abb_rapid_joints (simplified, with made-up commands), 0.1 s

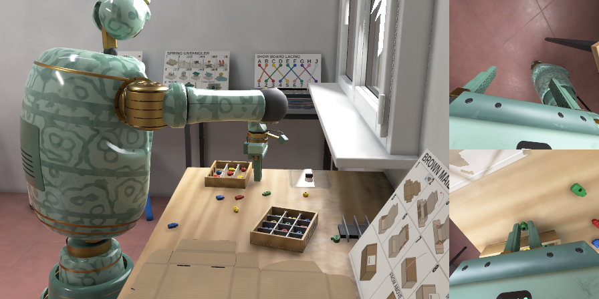R joints 99 20 -105 84 -117 88 86, 545 -89 23, 0 -1 -100, -74 -68 0, 16. L joints 107 94 -94 132 126 -110 73, 347 402 131, 0 0 -100, 0 -100 0, 110. Torso joints 241. Base. Camera -401 -1282 574, 54 79 -29, 82 -57 -1
T_ROB_R: MoveAbsJ [99.1,20.1,-105.5,83.6,-117.0,87.5,85.9], v10, fine, tool0;
T_ROB_R: g_MoveTo 16.3;
T_ROB_L: MoveAbsJ [106.8,94.4,-94.3,132.0,125.6,-110.2,73.3], v10, fine, tool0;
T_ROB_L: g_MoveTo 110.0;
Set_torso [241.2];
Set_base [0.0,0.0,0.0];

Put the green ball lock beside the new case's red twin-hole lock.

T_ROB_R: MoveAbsJ [102.2,20.5,-104.6,86.2,-115.9,90.4,86.3], v150, fine, tool0;
T_ROB_R: g_MoveTo 13.4;
